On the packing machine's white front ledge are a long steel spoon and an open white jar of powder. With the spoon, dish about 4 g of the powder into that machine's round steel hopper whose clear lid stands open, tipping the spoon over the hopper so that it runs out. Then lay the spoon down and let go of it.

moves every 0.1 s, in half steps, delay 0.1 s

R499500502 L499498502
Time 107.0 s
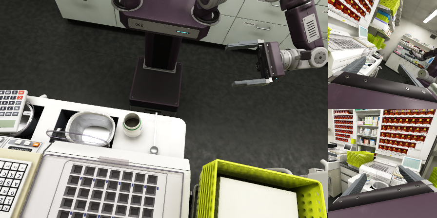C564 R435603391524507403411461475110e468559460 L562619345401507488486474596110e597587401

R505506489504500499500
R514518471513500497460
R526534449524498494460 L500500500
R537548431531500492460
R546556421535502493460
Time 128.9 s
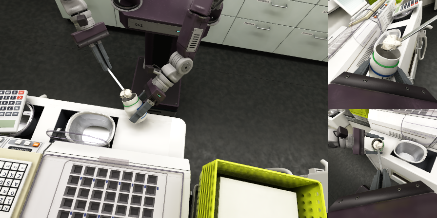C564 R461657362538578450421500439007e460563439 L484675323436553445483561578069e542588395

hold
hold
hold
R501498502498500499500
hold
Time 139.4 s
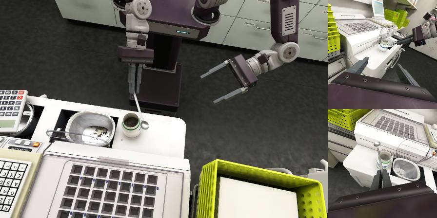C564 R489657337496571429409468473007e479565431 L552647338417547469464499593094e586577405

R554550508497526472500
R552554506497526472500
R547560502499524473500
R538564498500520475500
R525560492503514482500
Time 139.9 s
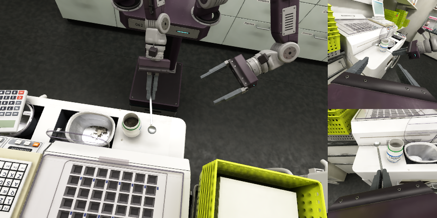C564 R503672339495571430400491498007e490573422 L552647338417547468464499593094e586577405

R510548492505508491500
R502534494505502497500
R497522495504500499500
R497516497
R499512498502500499500
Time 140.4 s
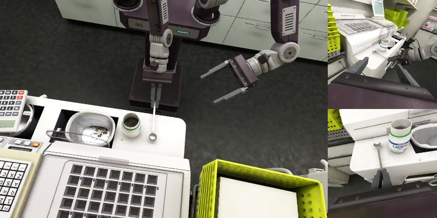C564 R507684336496574433400499504007e494580414 L552647338417547469464499593094e586577405

R498506499
hold
hold
hold
hold
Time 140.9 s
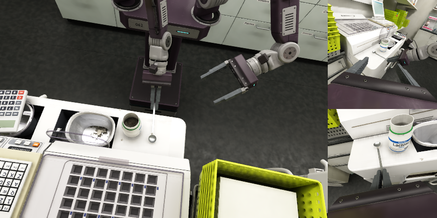C564 R507686336497575434400500504007e494581412 L552647338417547469464499593094e586577405

hold
R498498501
hold
hold
hold
R498496501500500500511
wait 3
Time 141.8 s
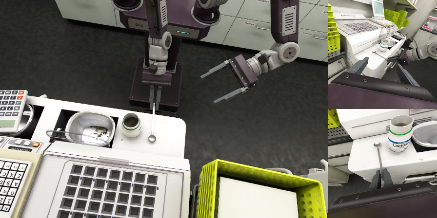C564 R506686336497575434400499504018e494581413 L552647338417547469464499593094e586577405

R498490506498500499500
R499474512496498499500
R500456523494498500500
R499442535492500500500
R498438545488500499532
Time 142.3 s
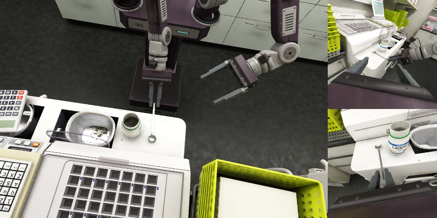C564 R507681338497573432400500503018e493578416 L552647338417547469464499593094e586577405

R499440551487500501500
R499448549487500501500
R499462541489500501500
R497476526494500500500
R497490512
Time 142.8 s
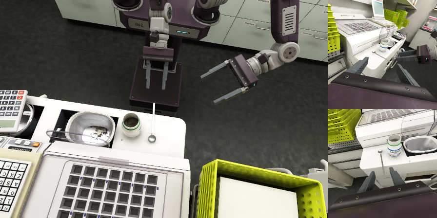C564 R507666350498565424400500503050e490568430 L552647338417547469464499593094e586577405

hold
hold
hold
hold
hold
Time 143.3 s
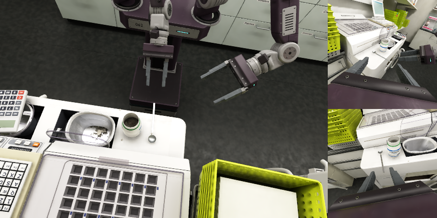C564 R507665351498564424400500503050e490567432 L552647338417547469464499593094e586577405

hold
hold
hold
hold
hold
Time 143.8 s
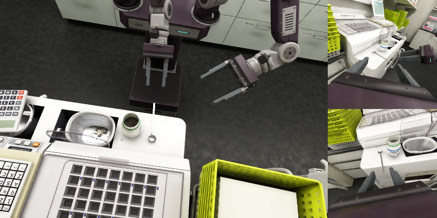C564 R507665351498564424400500503050e490567432 L552647338417547469464499593094e586577405

done
